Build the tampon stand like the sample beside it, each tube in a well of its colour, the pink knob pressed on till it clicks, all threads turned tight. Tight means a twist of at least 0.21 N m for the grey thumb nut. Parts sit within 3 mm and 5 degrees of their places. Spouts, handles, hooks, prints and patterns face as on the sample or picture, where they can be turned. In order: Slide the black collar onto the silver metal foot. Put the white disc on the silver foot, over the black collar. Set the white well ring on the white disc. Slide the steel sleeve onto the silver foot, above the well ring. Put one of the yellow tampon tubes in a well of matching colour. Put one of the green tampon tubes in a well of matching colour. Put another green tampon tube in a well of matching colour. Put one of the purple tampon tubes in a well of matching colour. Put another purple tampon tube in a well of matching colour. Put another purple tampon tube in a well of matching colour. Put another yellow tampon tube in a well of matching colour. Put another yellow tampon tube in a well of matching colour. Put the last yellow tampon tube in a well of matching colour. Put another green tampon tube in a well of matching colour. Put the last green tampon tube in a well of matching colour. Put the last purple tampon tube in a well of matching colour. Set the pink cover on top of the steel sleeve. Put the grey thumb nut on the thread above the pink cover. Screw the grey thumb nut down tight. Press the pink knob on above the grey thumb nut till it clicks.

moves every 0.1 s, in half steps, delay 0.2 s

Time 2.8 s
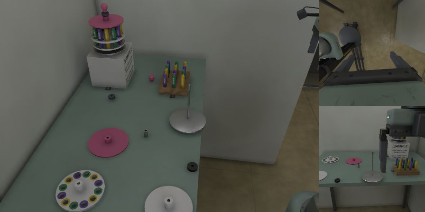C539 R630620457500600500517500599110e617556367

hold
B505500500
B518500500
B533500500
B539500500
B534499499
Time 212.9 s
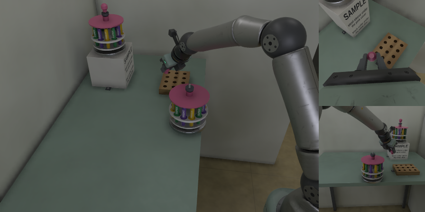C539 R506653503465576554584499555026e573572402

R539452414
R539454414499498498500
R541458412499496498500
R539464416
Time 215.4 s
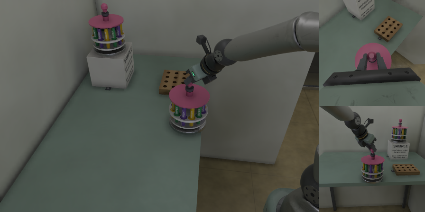C539 R525642462463576553582500558026e593556365

R500506500
R500510500
R500512500
R502516499
R500520500
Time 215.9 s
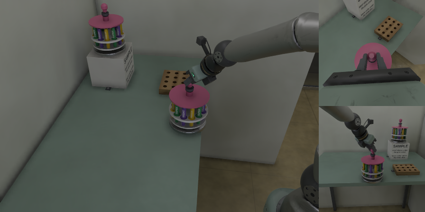C539 R525643462462576553582500558026e593556366

R500526500
R500532500
R500536500
R500540500
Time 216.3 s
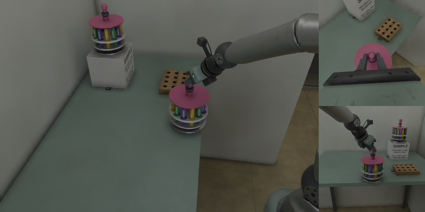C539 R525643462462575554582500558026e593556366

R500544500
R502546499
R502544499
hold
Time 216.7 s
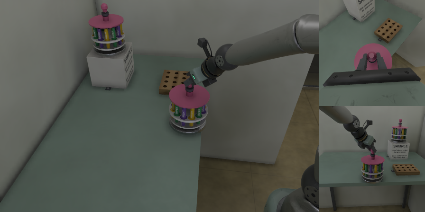C539 R525643462461573555581500558027e593556366

hold
R502530499
R502518499
R502510499
R502502499
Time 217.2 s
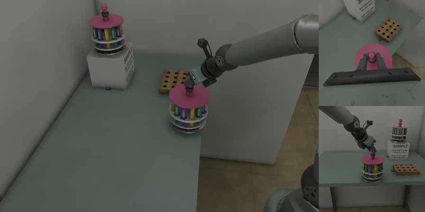C539 R525644462461574555581500558026e593556366

R502500499
R502498499
R500496500
hold
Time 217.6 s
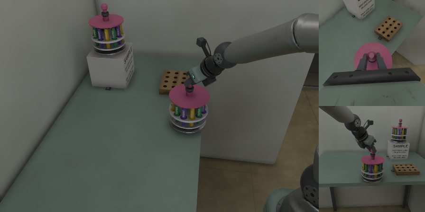C539 R525644462462576553581500558026e593556366

hold
R500500500
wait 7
R500500500500500500520
hold
hold
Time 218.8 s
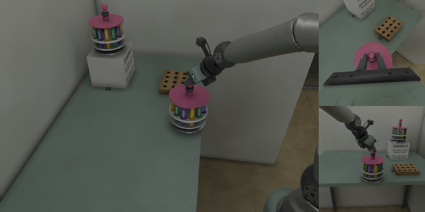C539 R525644462463576553582500558026e593556366

hold
R500496500500500500514
R502480499
R502462499
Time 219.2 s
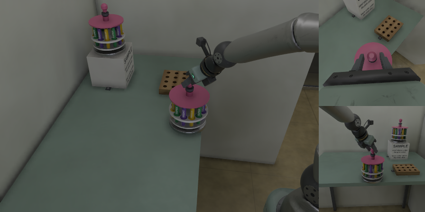C539 R525643462462576553581500558046e593556366

R505442493
R509430485
R521438468
R529456459
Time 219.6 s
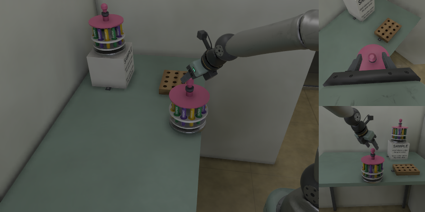C539 R525635462462576553582500558060e595555362

R526474465
R516488478
R507496489499502498500
hold
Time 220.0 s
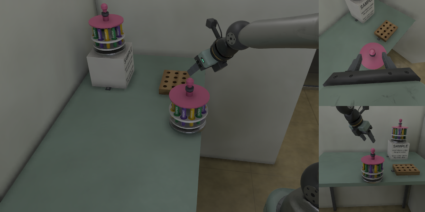C539 R531625454462576553581500558060e602555352

hold
hold
hold
hold
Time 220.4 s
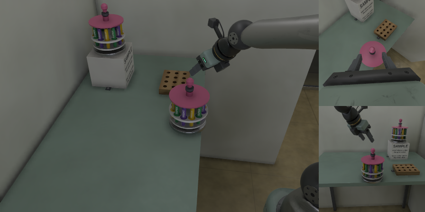C539 R531624453463577553582500557060e602555350

hold
hold
hold
hold
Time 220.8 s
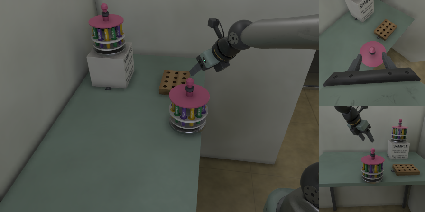C539 R531624453463577553582500557060e602555350

hold
hold
hold
hold
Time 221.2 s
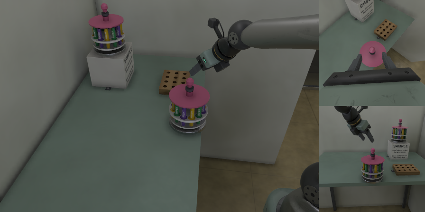C539 R531624453463577553582500557060e602555350

done
